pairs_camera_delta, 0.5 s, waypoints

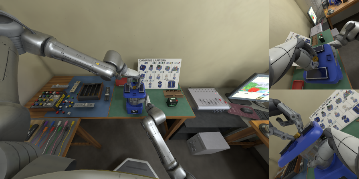R -4 46 670, -89 -16 43, 42 -65 63, 88, tips 10 0 134, 25 104 136, 7 104 135, -11 104 131. L -4 -17 605, -1 70 72, -94 25 -25, 18, tips 16 -34 134, 26 -68 136, 6 -67 135, -11 -47 60. Base. Head 8 46. Camera 680, 0 -69 -72

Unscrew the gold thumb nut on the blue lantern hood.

R: position x=+0 y=+0 z=+0 rotation rx=+0.1 ry=+0.0 rz=+0.0 grip=-16 thumb thumb_x=-5 thumb_y=+24 thumb_z=+0 index index_x=+0 index_y=-8 index_z=+1 middle middle_x=+1 middle_y=-9 middle_z=+0 ring ring_x=+0 ring_y=-4 ring_z=+0 | L: position x=+2 y=+1 z=-1 rotation rx=+0.2 ry=-36.8 rz=-38.6 grip=-16 thumb thumb_x=+1 thumb_y=-20 thumb_z=-7 index index_x=-2 index_y=+10 index_z=-4 middle middle_x=+0 middle_y=+7 middle_z=-3 ring ring_x=+0 ring_y=+1 ring_z=+0 | base forward=+0 left=+0 turn_left=+0.0
